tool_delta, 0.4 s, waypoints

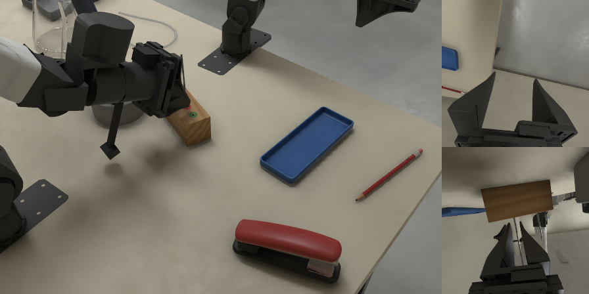R -70 485 609, 66 39 64, -70 0 72, 18. L 282 427 807, 2 100 2, 60 -3 80, 75. Camera 555, 0 70 72, 100 0 0

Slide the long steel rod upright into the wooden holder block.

R469497462501490500500 L500500500
